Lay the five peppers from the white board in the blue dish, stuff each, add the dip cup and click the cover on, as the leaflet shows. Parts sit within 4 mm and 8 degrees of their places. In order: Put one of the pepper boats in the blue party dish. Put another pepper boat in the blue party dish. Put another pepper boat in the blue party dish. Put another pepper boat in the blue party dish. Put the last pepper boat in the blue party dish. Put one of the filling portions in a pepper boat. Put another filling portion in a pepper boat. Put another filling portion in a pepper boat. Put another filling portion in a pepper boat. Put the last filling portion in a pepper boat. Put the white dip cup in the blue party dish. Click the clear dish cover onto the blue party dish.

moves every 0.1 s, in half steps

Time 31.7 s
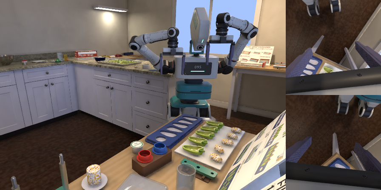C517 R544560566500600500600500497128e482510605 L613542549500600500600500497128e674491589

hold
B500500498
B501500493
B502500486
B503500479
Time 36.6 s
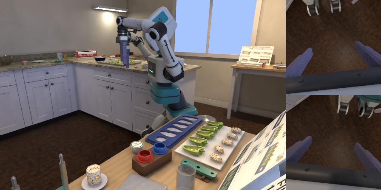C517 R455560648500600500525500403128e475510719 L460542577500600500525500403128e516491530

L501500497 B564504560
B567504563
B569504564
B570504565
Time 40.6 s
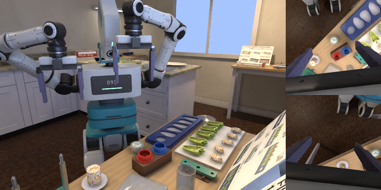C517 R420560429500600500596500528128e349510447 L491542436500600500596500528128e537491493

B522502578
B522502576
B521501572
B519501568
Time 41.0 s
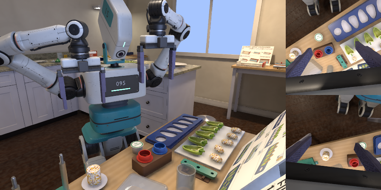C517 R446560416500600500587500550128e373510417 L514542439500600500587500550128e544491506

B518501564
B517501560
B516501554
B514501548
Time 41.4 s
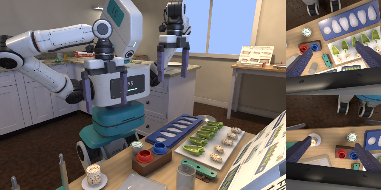C517 R468560410500600500576500565128e396510397 L530542446500600500576500565128e548491517

B512500542
B510500535
R497500499 L499500498 B508500529
L499500498 B506500522
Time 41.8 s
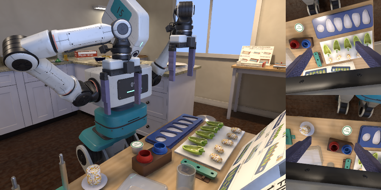C517 R481560409500600500568500573128e411510388 L539542451500600500568500573128e549491523

B504500514
B502500507
hold
hold
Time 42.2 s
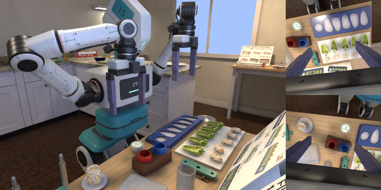C517 R484560409500600500566500575128e415510386 L541542452500600500566500575128e549491525

hold
hold
L513506498500500500460
L530514495500498500460
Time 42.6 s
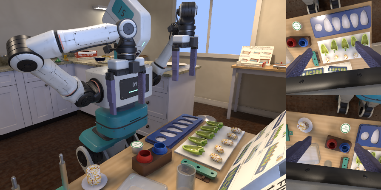C517 R484560409500600500566500575128e415510386 L542542452500600500566500575128e549492525

L566536488500496500460
L599558483500496500460e542530491
L615578482500494500460e547538488
L612588481500494500466e549544487
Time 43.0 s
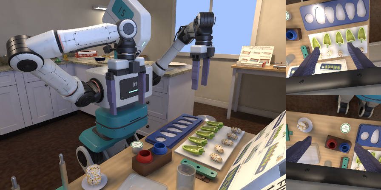C517 R484560409500600500566500575128e415510386 L561554449499600500563500578072e558498523

L586594485e543540489
L554594491499498498500e533534495
L524594496e527528501
L506594498e523524502
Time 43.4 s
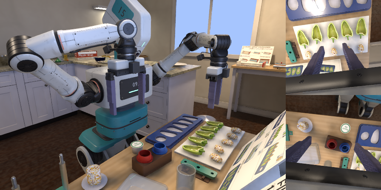C517 R484560409500600500566500575128e415510386 L574575447499600500562500579054e566506521

L502594499
L500590500e532540498
L498580501e529540497
L500566500
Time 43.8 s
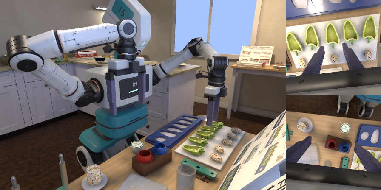C517 R484560409500600500566500575128e415510386 L574593447500600500562500579054e572514520

L499542498
L499520498
L500508500
hold
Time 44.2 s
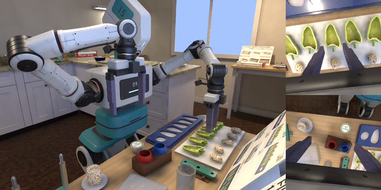C517 R484560409500600500566500575128e415510386 L574601447500600500562500579054e573516520

hold
hold
L498512501
L498524501
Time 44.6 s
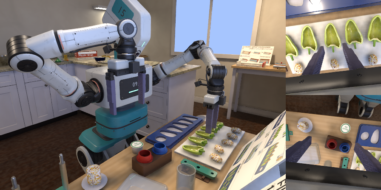C517 R484560409500600500566500575128e415510386 L574603447500600500562500579054e573516520

L500530500
L500528500
L500522500
L500510500
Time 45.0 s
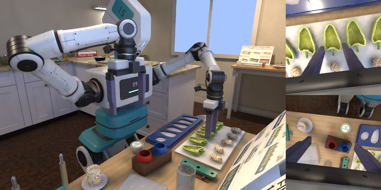C517 R484560409500600500566500575128e415510386 L574608447500600500562500579054e575519519

L500504500
hold
hold
L500500500500500500493
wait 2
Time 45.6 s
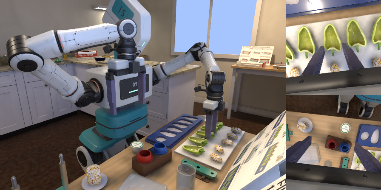C517 R484560409500600500566500575128e415510386 L574608447500600500562500579054e575519519

hold
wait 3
L500500500500500500496
hold
hold
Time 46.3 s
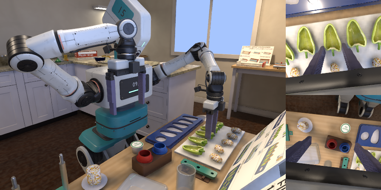C517 R484560409500600500566500575128e415510386 L574608447500600500562500579049e575519519

L500488500
L499474503
L498456516e490476521
L496446534500498500500
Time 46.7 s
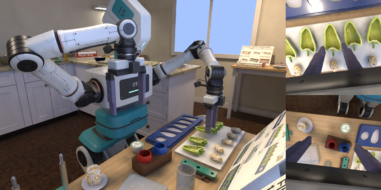C517 R484560409500600500566500575128e415510386 L574601449500600500562500579049e574516521

L493460569
L489482603501498502500e517510606
L487494623501496502500e517526625
L488500627e511542629
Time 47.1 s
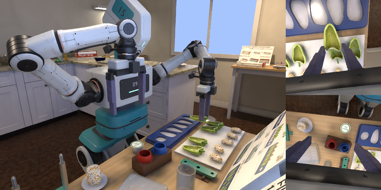C517 R484560409500600500566500575128e415510386 L572597472500600499560501580049e575517543

L488504627503498501500e502556628
L488506620503498501500e497572619
L489510593503498501500
L495514561503498501500
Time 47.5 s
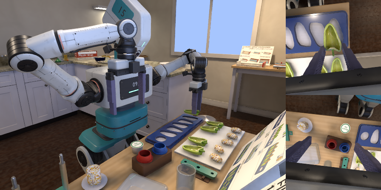C517 R484560409500600500566500575128e415510386 L569599494500600499559501581049e575531569

L498512530
L499508510
hold
hold
hold
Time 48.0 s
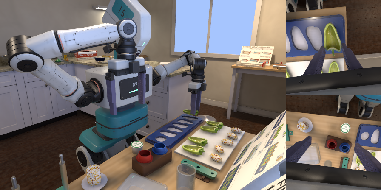C517 R484560409500600500566500575128e415510386 L569600497500600500558500581049e574534572

L500514500
L500530500
L500534500
L500532500
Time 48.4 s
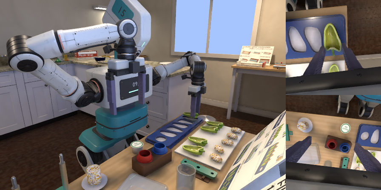C517 R484560409500600500566500575128e415510386 L569605497500600500558500581049e575535572

L500522500e506518498
L500512500500500500510e504514499
L500504500500500500505e503508501
hold
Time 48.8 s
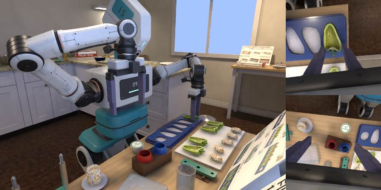C517 R484560409500600500566500575128e415510386 L569609497500600500558500581057e576538572

hold
hold
hold
hold
hold
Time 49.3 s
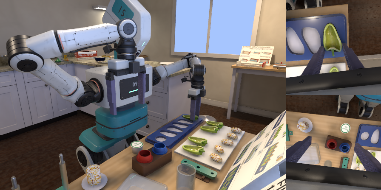C517 R484560409500600500566500575128e415510386 L569609497500600500558500581054e576538572

L500490500
L502474496
L509456477500498500500
L520448454500496500500
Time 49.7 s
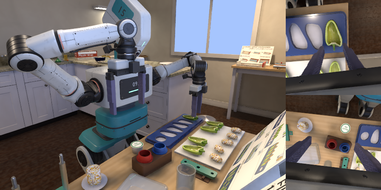C517 R484560409500600500566500575128e415510386 L570602493500600500558500582054e576536570

L535462422500492500500e514450424
L545482397500490500500e517452398
L548498387500490500500e515466388
L547506390499490498500e511482392
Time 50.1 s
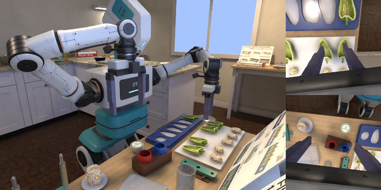C517 R484560409500600500566500575128e415510386 L580598471499600501552500586054e579526549

L538512415499492498500e507494416
L526514445499494498500
L514512474
L504508492
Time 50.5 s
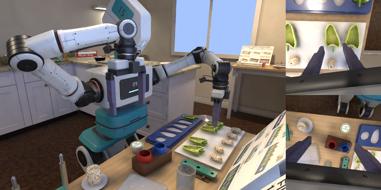C517 R484560409500600500566500575128e415510386 L585600461500600501548499588054e580526535

L502504499497500499500
hold
hold
hold
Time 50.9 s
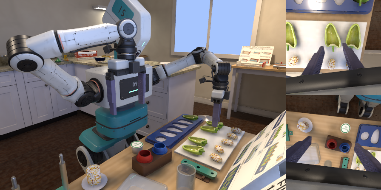C517 R484560409500600500566500575128e415510386 L585601461500600500548500588054e581526536

L500512500
L500526500
L500532500
L500528500
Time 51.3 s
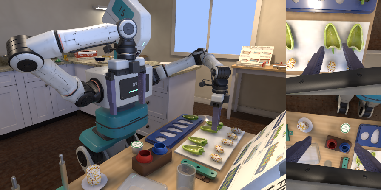C517 R484560409500600500566500575128e415510386 L585606461500600500548500588054e581528535

L498520501
L500510500
L502504499
hold
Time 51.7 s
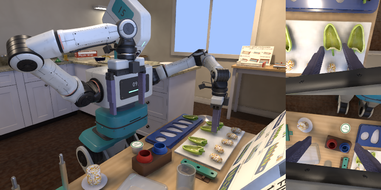C517 R484560409500600500566500575128e415510386 L585608461500600500548500588054e582529535

L500500500
L500500500500500500492
hold
hold
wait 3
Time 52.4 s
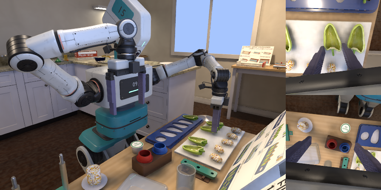C517 R484560409500600500566500575128e415510386 L585608461500600500548500588050e582529535

hold
hold
L500488500
L498474501
L493456504500490500500
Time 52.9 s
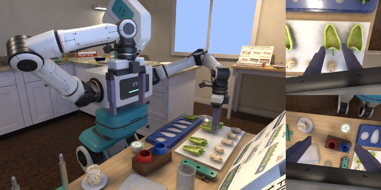C517 R484560409500600500566500575128e415510386 L585607461500600500548500588050e581528536

L489446509500474500500e486470512
L479460519500448500500e486470519
L468482528501426502500e488476525
L464494533501414502500
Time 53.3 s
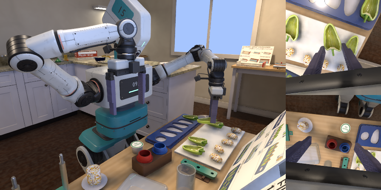C517 R484560409500600500566500575128e415510386 L580597465500600500513500599050e579522540

L463498534501408502500
L463500534500408500500e486482530
L463500534500408500500e483478528
L461500535501408502500e491492530
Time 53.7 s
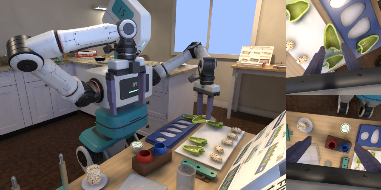C517 R484560409500600500566500575128e415510386 L572597472501600500446501584050e576518547

L463500534501408502500e495502529
L464500533500408500500
L461500532500408500500e495504529
L460500534501408502500e497506528
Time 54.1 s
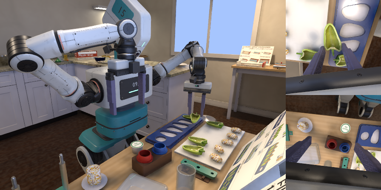C517 R484560409500600500566500575128e415510386 L563597480501600500405501530050e574519553

L463500534501408502500e494500528
L463500534500408500500e494504528
L461500532500408500500e496508527
L464504533501408502500e499514524
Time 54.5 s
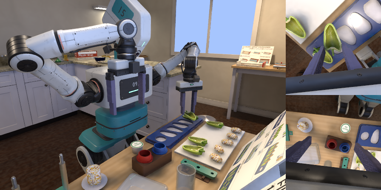C517 R484560409500600500566500575128e415510386 L555597487501600500408501461050e573520560

L466506532501414502500
L473510525500432500500
L482512517500454500500e501508509
L490512507500476500500e508514502
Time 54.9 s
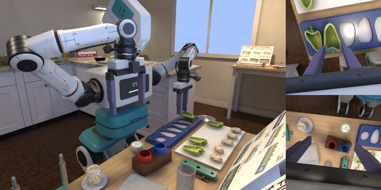C517 R484560409500600500566500575128e415510386 L549599493500600500439500421050e573521563

L497508502e507512500
Le504508499
hold
hold
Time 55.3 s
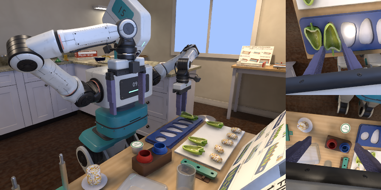C517 R484560409500600500566500575128e415510386 L548600493500600500442500419050e574523563

L502514499
L502528499
L500534500
L499532498
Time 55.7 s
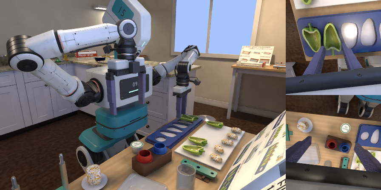C517 R484560409500600500566500575128e415510386 L549605493500600500442500419050e575525562

L500524500
L500512500500502500510
L500504500500502500505
L500500500500500500500
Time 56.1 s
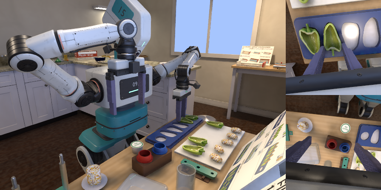C517 R484560409500600500566500575128e415510386 L549609493500600500441500419050e576526561

L500500500
hold
hold
hold
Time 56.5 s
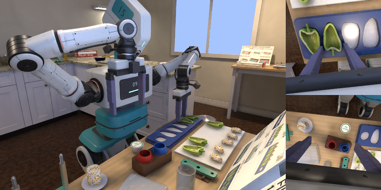C517 R484560409500600500566500575128e415510386 L549609493500600500441500419060e576526561

hold
hold
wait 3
L500490500
L503476498500500500504
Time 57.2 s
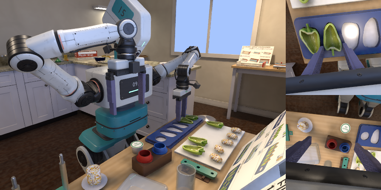C517 R484560409500600500566500575128e415510386 L549608493500600500441500419055e576526561

L519458492
L541448483500502500500e491488508
L573460469500506500500e497490495
L599480457500508500500
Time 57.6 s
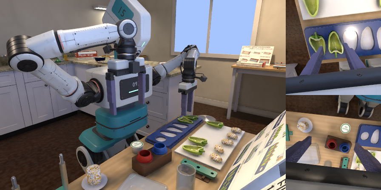C517 R484560409500600500566500575128e415510386 L558598489500600500439500420059e574524562

L611494454500506500500
L615500453500506500500
L612504453499508498500e514502452
L606510454501508497500e514500448
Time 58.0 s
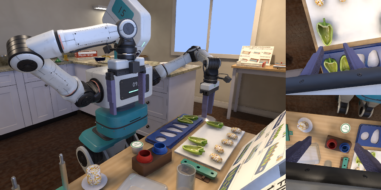C517 R484560409500600500566500575128e415510386 L582598479499600500435499424059e578525554

L581512466e510502457
L551514479499504498500
L524512489
hold
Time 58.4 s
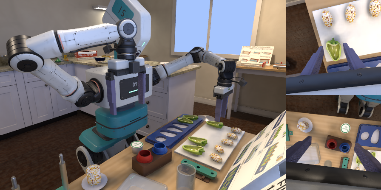C517 R484560409500600500566500575128e415510386 L595600474499600500433499426059e580526547

L502502499
hold
hold
L500514500
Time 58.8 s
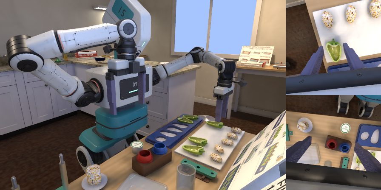C517 R484560409500600500566500575128e415510386 L595601474500600500433500426059e580526547

L500526500
L500532500
L500530500
L500520500
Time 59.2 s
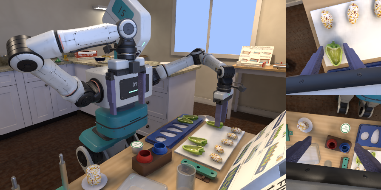C517 R484560409500600500566500575128e415510386 L595607473500600500433500426059e581529546

L500510500
hold
hold
L500500500499500498488
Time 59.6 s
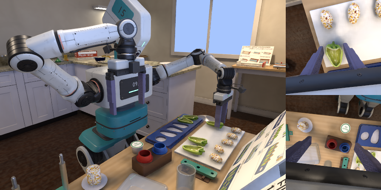C517 R484560409500600500566500575128e415510386 L595608473500600500433500426059e581529546

hold
hold
hold
hold
hold
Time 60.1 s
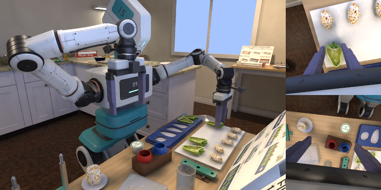C517 R484560409500600500566500575128e415510386 L595608473500600499433500426050e581529547

L500490500
L497478499
L490458499
L474446500501498502500
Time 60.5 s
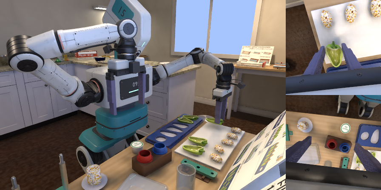C517 R484560409500600500566500575128e415510386 L593602473500600499433500426050e580528547

L441458501501496502500
L408478503502494499500e487474506
L388492501500492500500e485472503
L381498501501492502500e487474494
